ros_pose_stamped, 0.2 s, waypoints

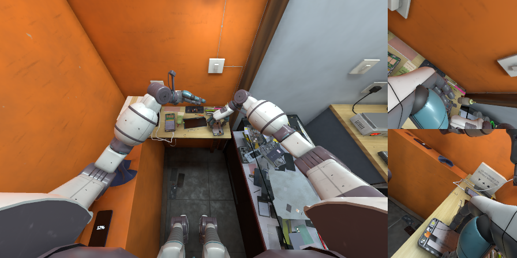R 631 -157 794, -1 2 -100, -13 99 2, 52, tips 21 25 153, 30 95 154, 6 98 155. L 656 -30 1001, -1 -95 -33, -71 -23 67, 66, tips 21 -15 153, 30 -101 155, 6 -101 155. Camera 114 1 1526, 55 1 -83, 1 -100 0
right_pose: {position: {x: 0.6310, y: -0.1572, z: 0.7936}, orientation: {x: 0.065, y: -0.998, z: -0.012, w: 0.003}}
right_gripper: {position: 0.0517}
right_thumb: {thumb_x: 0.0211, thumb_y: 0.0246, thumb_z: 0.1529}
right_index: {index_x: 0.0301, index_y: 0.0951, index_z: 0.1543}
right_middle: {middle_x: 0.0059, middle_y: 0.0983, middle_z: 0.1549}
left_pose: {position: {x: 0.6565, y: -0.0298, z: 1.0011}, orientation: {x: 0.751, y: -0.315, z: 0.221, w: 0.536}}
left_gripper: {position: 0.0659}
left_thumb: {thumb_x: 0.0213, thumb_y: -0.0148, thumb_z: 0.1531}
left_index: {index_x: 0.0298, index_y: -0.1012, index_z: 0.1548}
left_middle: {middle_x: 0.0057, middle_y: -0.1010, middle_z: 0.1546}

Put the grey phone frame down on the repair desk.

right_pose: {position: {x: 0.6311, y: -0.1571, z: 0.7866}, orientation: {x: 0.064, y: -0.998, z: -0.011, w: 0.002}}
right_gripper: {position: 0.0370}
right_thumb: {thumb_x: 0.0235, thumb_y: 0.0477, thumb_z: 0.1478}
right_index: {index_x: 0.0300, index_y: 0.0843, index_z: 0.1525}
right_middle: {middle_x: 0.0060, middle_y: 0.0864, middle_z: 0.1521}
left_pose: {position: {x: 0.6559, y: -0.0298, z: 1.0014}, orientation: {x: 0.751, y: -0.315, z: 0.221, w: 0.536}}
left_gripper: {position: 0.0662}
left_thumb: {thumb_x: 0.0214, thumb_y: -0.0145, thumb_z: 0.1531}
left_index: {index_x: 0.0299, index_y: -0.1010, index_z: 0.1548}
left_middle: {middle_x: 0.0057, middle_y: -0.1012, middle_z: 0.1546}
